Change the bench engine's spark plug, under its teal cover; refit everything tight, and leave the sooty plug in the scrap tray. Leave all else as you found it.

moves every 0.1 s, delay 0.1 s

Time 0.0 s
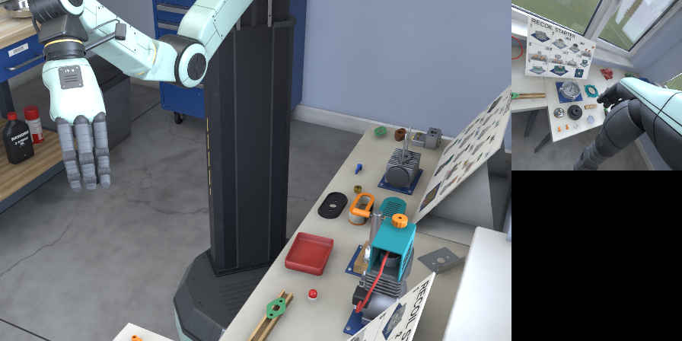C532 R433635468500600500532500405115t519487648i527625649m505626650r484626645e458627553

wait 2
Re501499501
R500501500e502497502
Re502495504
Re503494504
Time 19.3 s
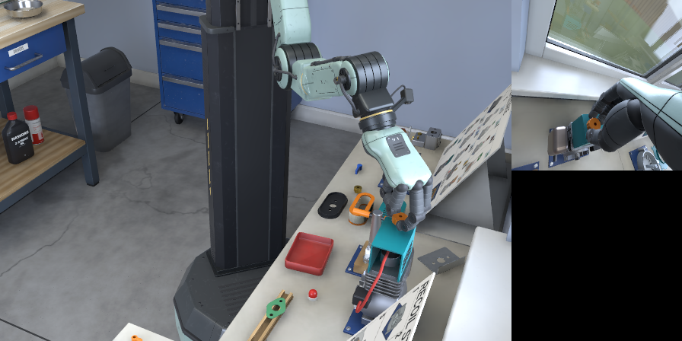C532 R565668474500600500557500418018t519537648i531575650m508574650r487552568e522638575

R500499501501469500500
R500500501501469500500
R500500501500469499500
R499499500500470499500
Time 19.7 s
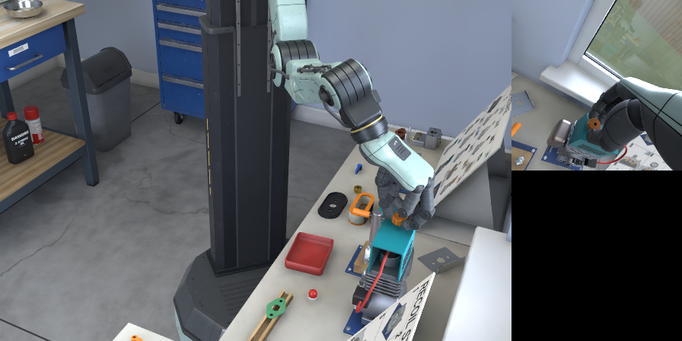C532 R565668474500600499589500454018t519537648i531574650m508574650r487552568e520632565

R499499500501470500500
R500499500501471500500
R500500500500473500500
R499499501500478500500
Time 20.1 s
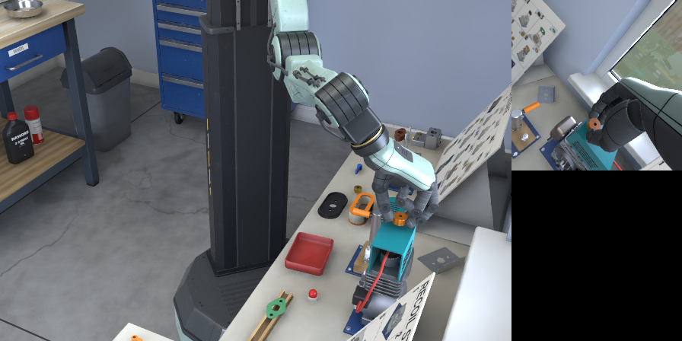C532 R565668474500600500600500492018t519537648i531574650m508574650r487552568e520625556

R500498501500484500500
R500498501500487500500
R500497501500487500500
R500497500501488500500
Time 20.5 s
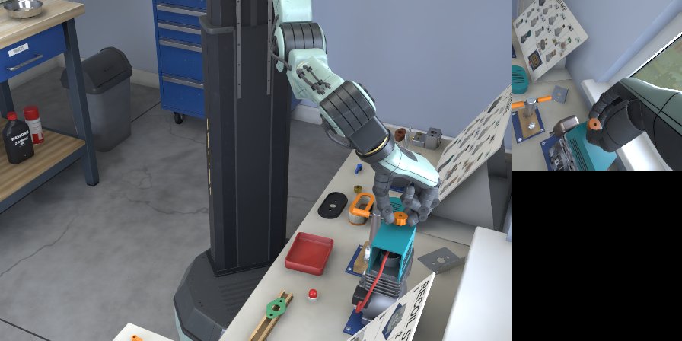C532 R565667474501600500598500521018t519536648i531574650m508574650r487552568e521616547

R500498500501490500500
R500498501500494500500
Rt501510498i499493498m500495498
hold
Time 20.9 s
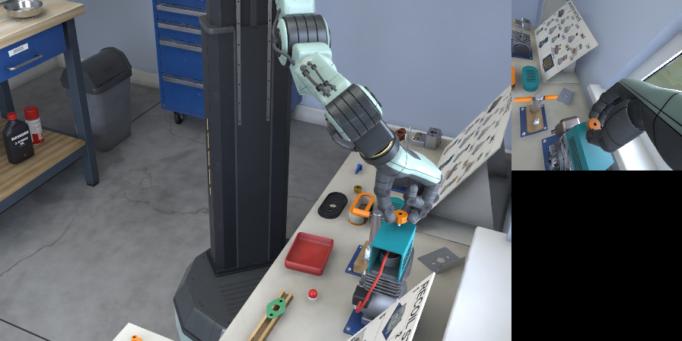C532 R565666474501600500595499530019t520536648i531574650m508574650r487552568e522612544

R499500500
Rt501512497
R499498500t502514496i499493497m499494497
R498490501
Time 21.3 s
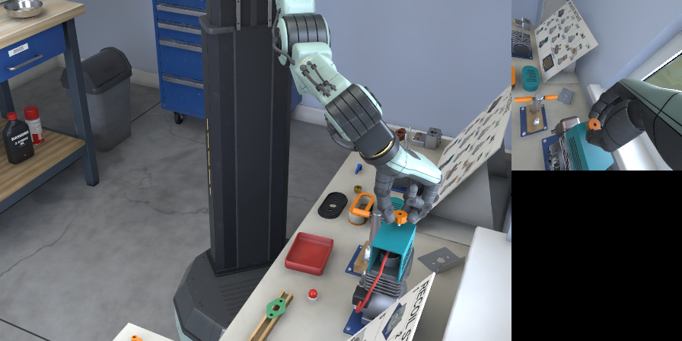C532 R565666474501600500595499530019t519536649i531574650m508574650r487552568e522612544

R494483503t502511497i499494498m500495498
R482488511
R468498518t501511497
R460505522500501500500t501513497i498492498m500494498
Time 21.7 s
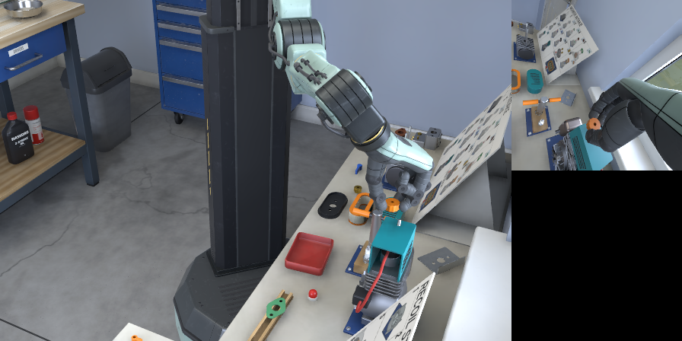C532 R560661477501600500595499530019t520536649i531574650m508574650r487552568e520615546

R459510522500504501500t501515496
R466519517501512501500i498491498m499493498
R474528512501519500500i499491497
R482536507501525500500
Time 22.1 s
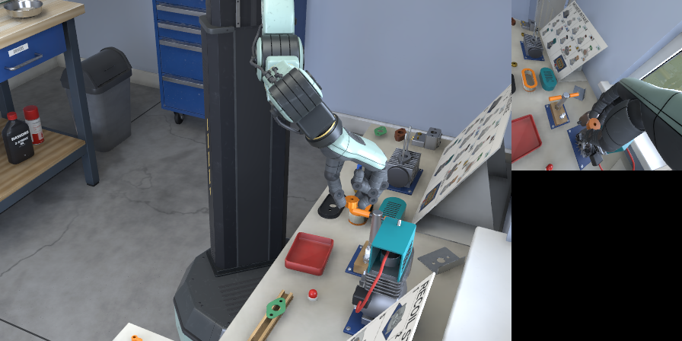C532 R543668485500600500599500517019t520536649i530574650m508573650r487552568e511627557

R487541503501529500500
R489543502500530501500
R490543502499528501500
R493546501499521500500
